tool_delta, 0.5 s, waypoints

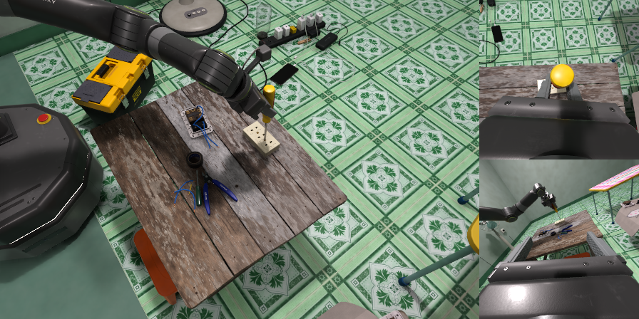R -389 521 41, 75 7 66, 60 34 -72, 110. L 68 567 506, 54 80 26, 44 0 -90, 27. Camera 1080, 0 85 53, 100 0 0

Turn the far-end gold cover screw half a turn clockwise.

R500500500 L497498503474499536473
